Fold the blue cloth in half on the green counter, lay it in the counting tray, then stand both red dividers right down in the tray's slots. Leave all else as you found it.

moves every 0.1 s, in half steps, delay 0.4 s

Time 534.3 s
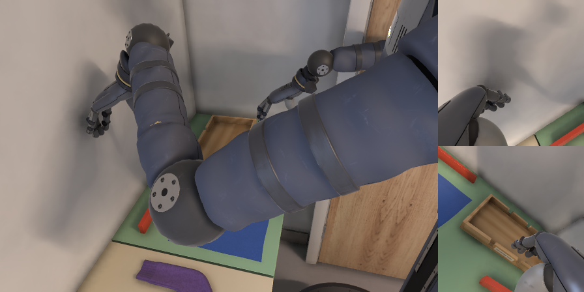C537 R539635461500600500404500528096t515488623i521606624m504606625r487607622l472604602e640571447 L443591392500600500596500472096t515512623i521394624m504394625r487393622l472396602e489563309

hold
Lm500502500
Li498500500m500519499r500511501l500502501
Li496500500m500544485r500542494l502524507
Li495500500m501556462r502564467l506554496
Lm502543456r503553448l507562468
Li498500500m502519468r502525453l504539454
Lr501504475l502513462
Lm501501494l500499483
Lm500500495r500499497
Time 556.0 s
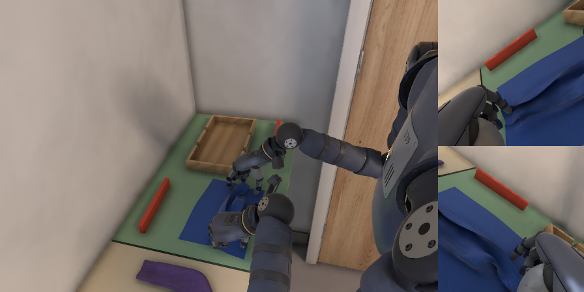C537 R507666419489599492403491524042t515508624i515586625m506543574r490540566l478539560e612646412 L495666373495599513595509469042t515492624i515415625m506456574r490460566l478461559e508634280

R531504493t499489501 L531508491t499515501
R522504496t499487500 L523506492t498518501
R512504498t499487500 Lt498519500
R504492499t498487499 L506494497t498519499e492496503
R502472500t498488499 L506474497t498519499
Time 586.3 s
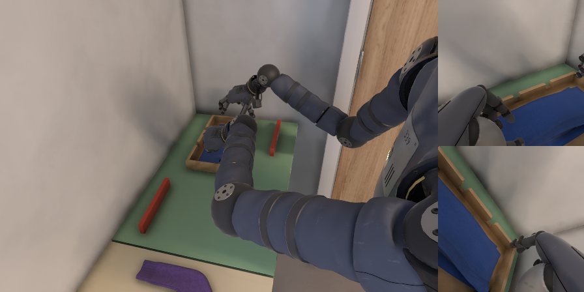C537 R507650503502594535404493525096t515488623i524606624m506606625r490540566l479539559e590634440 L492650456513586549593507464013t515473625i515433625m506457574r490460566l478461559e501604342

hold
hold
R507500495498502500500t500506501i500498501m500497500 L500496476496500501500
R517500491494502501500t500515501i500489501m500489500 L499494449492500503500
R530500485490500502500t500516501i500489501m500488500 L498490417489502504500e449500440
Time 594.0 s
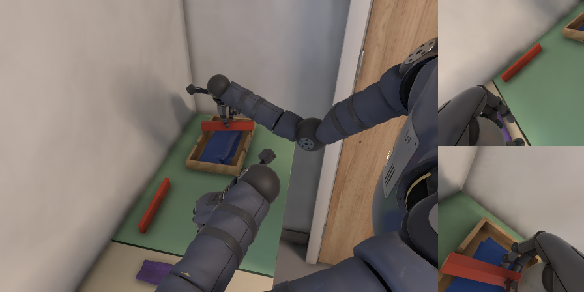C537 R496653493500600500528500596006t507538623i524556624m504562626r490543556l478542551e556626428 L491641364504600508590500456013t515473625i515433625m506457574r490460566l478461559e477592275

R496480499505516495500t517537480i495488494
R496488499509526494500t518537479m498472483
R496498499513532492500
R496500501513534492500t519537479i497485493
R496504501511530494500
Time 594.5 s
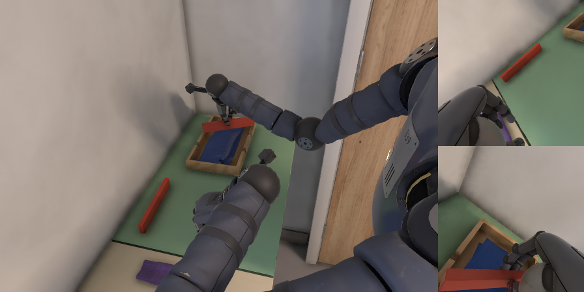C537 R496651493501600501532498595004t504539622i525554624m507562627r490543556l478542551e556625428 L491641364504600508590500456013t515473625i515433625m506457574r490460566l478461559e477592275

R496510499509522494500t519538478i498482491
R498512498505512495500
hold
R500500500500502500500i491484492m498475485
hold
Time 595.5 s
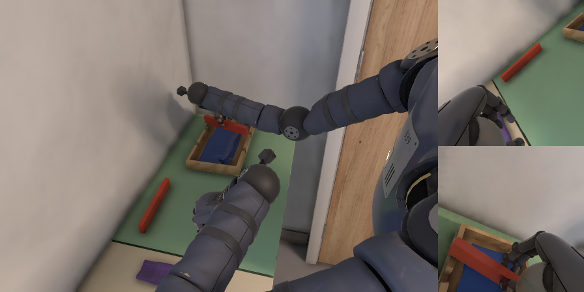C537 R495652493511599512559484579008t517535624i527558625m506557625r490543556l478542551e545616427 L491641364504600508590500456013t515473625i515433625m506457574r490460566l478461559e477592275

R511504502493474509500t505536481m501485491
R506506501495478507500t505536482i494481492m502487493
R504506499496486503500
Rt501534483m502489494
R500500500t499533484i497479491m500488494
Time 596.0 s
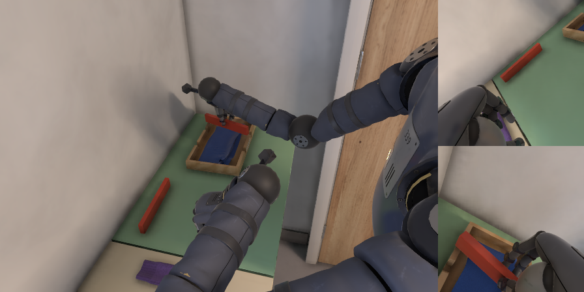C537 R497651493503600508544492590007t519535624i525559625m503555624r490543556l478542551e552623427 L491641364504600508590500456013t515473625i515433625m506457574r490460566l478461559e477592275

Rt497532484
Rt496530486i499482493m499489494
R500498500498496500500t495525489i501484494m500492496
R500498502494490501500t493522491i501485495m500494497
R502500502492488499500t492520492i499487495
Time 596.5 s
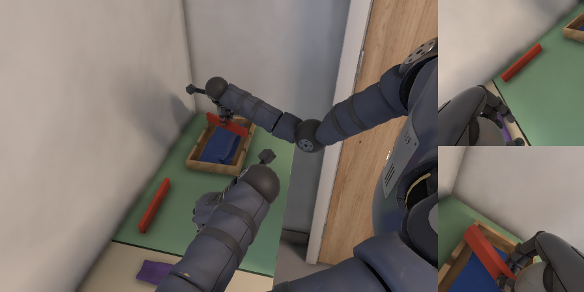C537 R497652493500600506536495593006t523536624i522560625m506555624r490543556l478542551e556626427 L491641364504600508590500456013t515473625i515433625m506457574r490460566l478461559e477592275

R502500500494490499500t493519493
R500498500496494501500t496518493i498489496
R500498500i498491497m500490496
Rt498518494i499493498m500491496
Rt498517494
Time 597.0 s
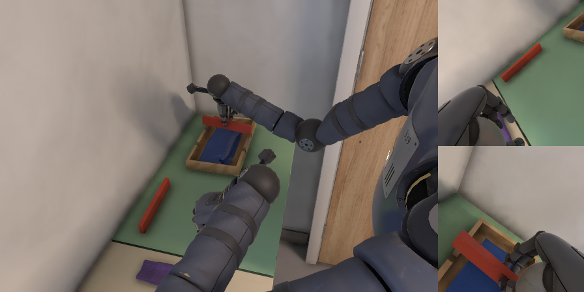C537 R497652493500600501530499595008t518535624i524559625m506558625r490543556l478542551e556626428 L491641364504600508590500456013t515473625i515433625m506457574r490460566l478461559e477592275

hold
hold
R500504500501502494500t498517494
R498508498500506490500
R498512498501506492500
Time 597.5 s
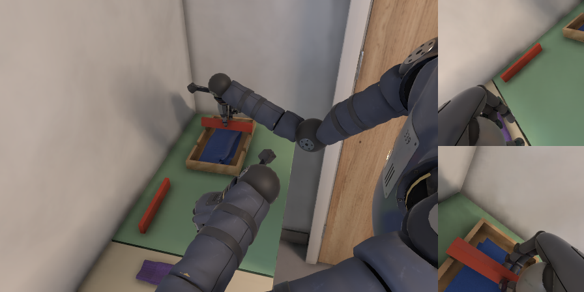C537 R497652493499600500528500596009t516534625i524558625m507559626r490543556l478542551e557626428 L491641364504600508590500456013t515473625i515433625m506457574r490460566l478461559e477592275

R498516500501502494500
R500518500
R500516500
R502512500
hold
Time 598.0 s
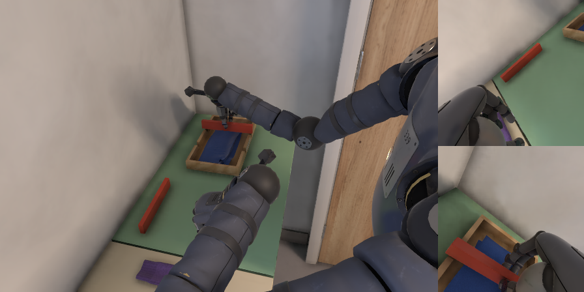C537 R497654493505600500531498595009t516534625i524558625m507559626r490543556l478542551e555625428 L491641364504600508590500456013t515473625i515433625m506457574r490460566l478461559e477592275

L500500500
hold
Rt499520492i498492496m499490495
R502512498t501532485i497486494m499484492l500500501
R502518498t502536482i497484493m498482491
R502528500i497483493m498482491
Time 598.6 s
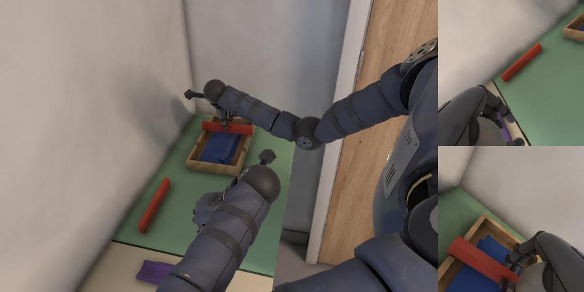C537 R497656493506600501531497595009t515534624i524558625m507558625r490543556l478542551e555625428 L491640363504600508590500456013t515473625i515433625m506457574r490460566l478461559e477592275

R502536500m498482490
R504544499498502498500l500500499
R504548497
R502540498
Rt506536482m495481491
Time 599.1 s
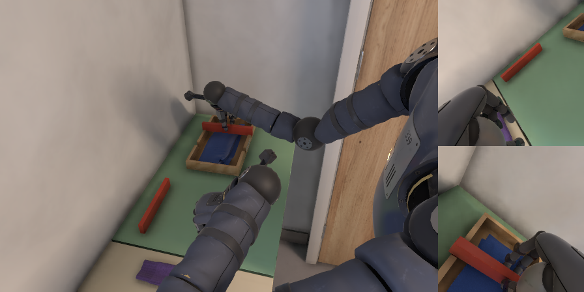C537 R496657493505600502531497595008t513535624i524558625m501558625r490543556l478542552e555625428 L491640363504600508590500456013t515473625i515433625m506457574r490460566l478461559e477592275

Rt507537481m495482491
hold
R504522499t507534483i497484493
R504514499t506530486i497486494m505483491
R504504497t506528488i497487495m505484492
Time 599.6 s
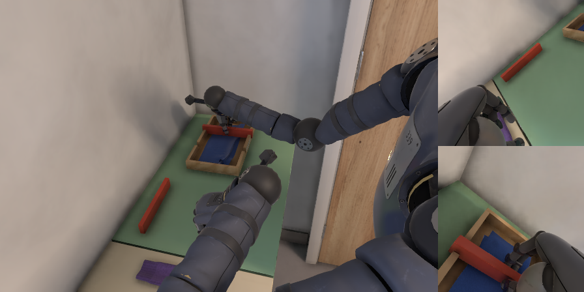C537 R497661493505600502532497595008t512536624i524558625m505559625r490543556l478542551e555625427 L491640363504600508590500456013t515473625i515433625m506457574r490460566l478461559e477592275

R504496499t505525489i498488495m504485492
R502490500t503524490m502486493
R502490500t502523491i498488496
Rt501522491i498489496m501487494
Rm500488494
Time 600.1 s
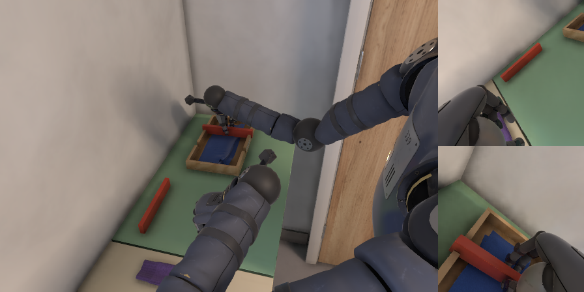C537 R497661493506600501531497595008t513536624i523559625m504559626r490543556l478542551e555625427 L491641363504600508590500456013t515473625i515433625m506457574r490460566l478461559e477592275

R500494500t501522492
R500496500t500516494i498492497m499491496
R500500500t500506498i499497499m500497499
R500506500t500499500i500501500m500501500
Rt500498500i500502500m500502500
R502498498t500497500i500504500m500503500
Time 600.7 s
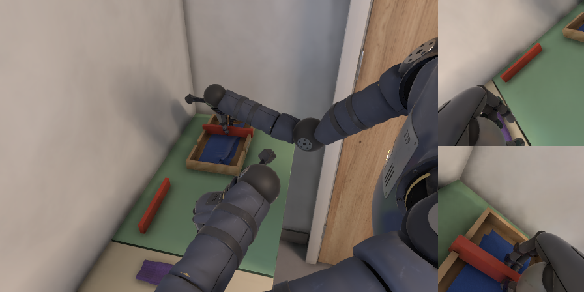C537 R497660493506600500532498595009t513535624i524558625m507559625r490543556l478542551e555625427 L491640364504600508590500456013t515473625i515433625m506457574r490460566l478461559e477592275

R502480498t500497500i500504500m500504500
R499460496500498500500t501491500i500509500m500509500r500500503l501499504
R489446486500492500500t501493500i500507500m500507500r500499504l501499503 L500500500
R478448465500480500500t501495500r500498507l501498506
R458470434498464500500t501498500r500499504l500499503
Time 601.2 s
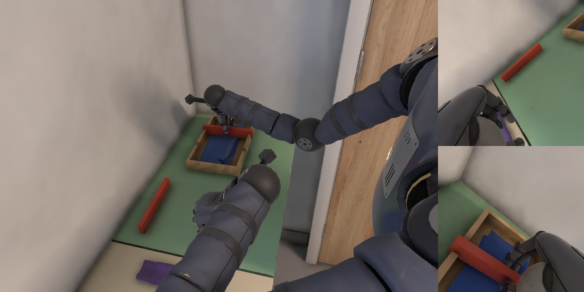C537 R497660493506600501532498595015t513532624i524561625m507562626r490543556l478542551e555625427 L491640364504600508590500456013t515473625i515433625m506457574r490460566l478461559e477592275

R444494410498452500500r499501504l500500503e507522470
R436502398498444500500r500500502l500500502
R434502398498442502500r500500502
R434502398496444503500l500500502e505510485
R434502398496444503500r500499501l501500501e509498519
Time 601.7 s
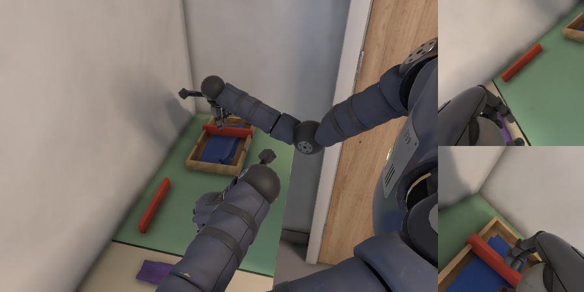C537 R490649482505600501512498599030t514525624i524569625m507569626r490541562l478540556e554626425 L491640364504600508590500456013t515473625i515433625m506457574r490460566l478461559e477592275

R434502398498444502500r500499501l501500501e507488539
R434504400498444502500e498476547
R434504400496442501500r500499501e487466545
R436502399496442501500r500500501e479470522
R436502399496444503500e470480493
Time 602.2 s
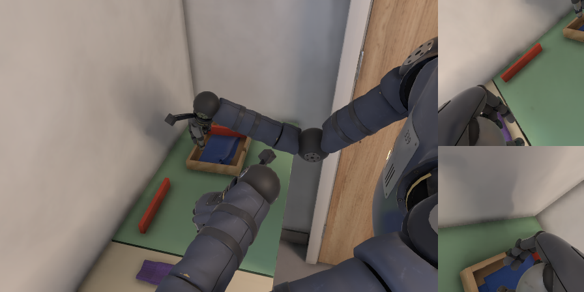C537 R472650455503600502460499592030t515524624i524569625m507569626r490541565l478540559e556629421 L491640363504600508590500456013t515473625i515433625m506457574r490460566l478461559e477592275

R434502398494444503500
R437502403496446503500
R440500411496450503500
R453500431498462502500
R468500455498474502500
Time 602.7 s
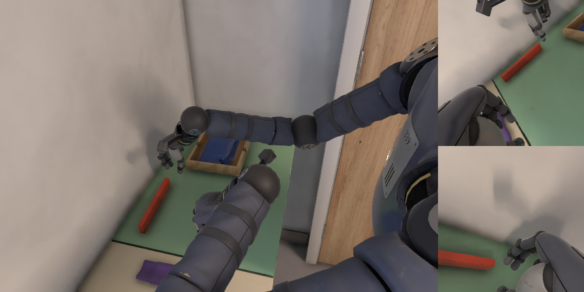C537 R456651430502600502422500562030t515524624i524569625m507569626r490540566l479540559e552623427 L491640364504600508590500456013t515473625i515433625m506457574r490460566l478461559e477592275

R484500478498486502500
hold
hold
hold
R503518504
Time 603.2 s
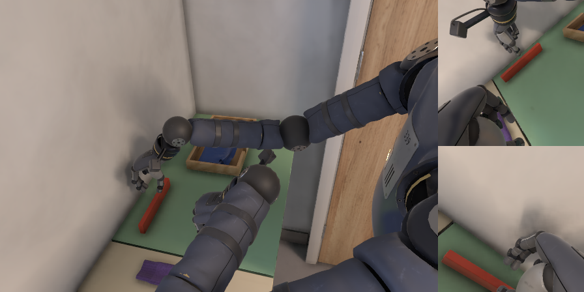C537 R442651408500600500403500525030t515524624i524569625m507569626r490540566l479540559e543618419 L491640363504600508590500456013t515473625i515433625m506457574r490460566l478461559e477592275

R503538506
R503544506500500498500
R503538504
R500532500
R500530500
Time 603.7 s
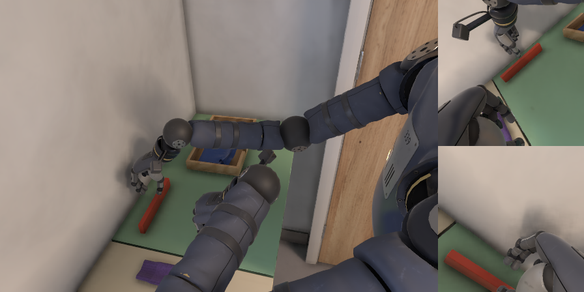C537 R442652408500600500403500525030t515524624i524569625m507569626r490540566l479540559e543618419 L491640364504600508590500456013t515473625i515433625m506457574r490460566l478461559e477592275

R502518500
R502506500
hold
hold
hold
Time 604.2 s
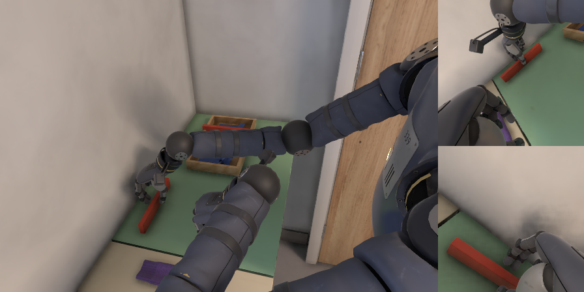C537 R442662409500600500403501525030t515524624i524569625m507569626r490540566l479540559e544621418 L491640364504600508590500456013t515473625i515433625m506457574r490460566l478461559e477592275

Rt500504500i500497500m499495499
Rt500505500i500496500m499494499
Ri500496500m500494500
R500500500t500504500i500496500m500495500
Rt500504500i500496500m500496500
Rt500504500i500496500m500495500
Rt500504500i500495500m500495500
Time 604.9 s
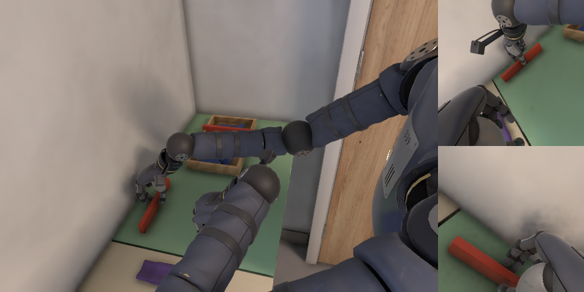C537 R442663409500600500403500525023t515528624i524566625m506565625r490540566l479540559e545621418 L491640364504600508590500456013t515473625i515433625m506457574r490460566l478461559e477592275

Rt500504500i500495500m500495500
Rt500499500i500495500m500500499
Ri500495500
Rt500507498i499498499m500497498
Rt501516496i498496498m500493498r500500497l500500498
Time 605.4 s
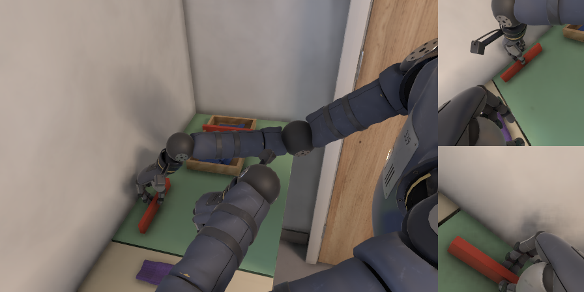C537 R442663409500600500403500525012t515532625i524560625m506559626r490540566l479540559e545621418 L491640364504600508590500456013t515473625i515433625m506457574r490460566l478461559e477592275

Rt502523492i498493496m499490496
Rt503522492m499490496l501500497
Ri499491497r500500497
Rt502519493m500489495l501500498
Rr500500497l500500498
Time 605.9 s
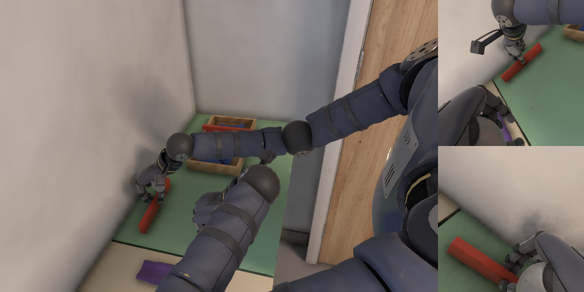C537 R442663409500600500403500525010t515533624i523558625m507558625r490540565l479540558e545621418 L491640364504600508590500456013t515473625i515433625m506457574r490460566l478461559e477592275

Rm499489495r500500497l500500498
hold
R500496500r500500497l500501498
R504478499
R508454501
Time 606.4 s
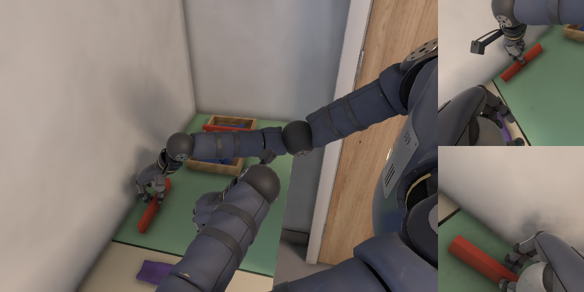C537 R442663409500600500403500525009t515534624i524558625m507558625r491540561l479540555e545621418 L491640364504600508590500456013t515473625i515433625m506457574r490460566l478461559e477592275

R517434507500506500500r499501499l500501498
R529426517500514500500e509494529
R542448541500532500500
R552478564500550500500r500501499
R560496577500560498500
